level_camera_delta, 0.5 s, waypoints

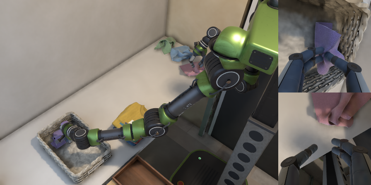R 384 1087 1313, 0 100 0, 96 0 29, 32, tips 0 -25 146, 12 24 147, -12 24 147. L -380 1164 811, -39 84 37, -61 -54 58, 0, tips 0 8 142, 12 -9 144, -12 -9 145. Base. Camera 2050, 1 72 70, 100 -1 0

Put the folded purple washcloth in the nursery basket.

R500501500500499500499t500501500i500500500m500500500 L522524478504500504500t500478487i500519491m500519490 B500500500
